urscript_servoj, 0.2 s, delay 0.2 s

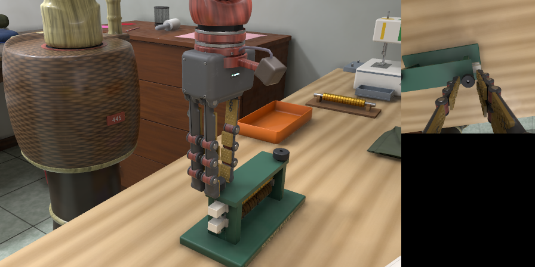R joints 18 46 18 60 0 56 163, 747 -229 117, -1 1 -100, -2 -100 -1, 35. Torso joints 250. Camera 1055 -620 383, -61 70 -38, 75 66 1
servoj([0.3134, 0.8083, 0.3146, 1.0394, 0.0080, 0.9810, 2.8478])
rq_move(187)
set_torso([0.250])

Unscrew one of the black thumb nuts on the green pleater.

servoj([0.3129, 0.8030, 0.3179, 1.0454, 0.0063, 0.9738, 2.8928])
rq_move(217)
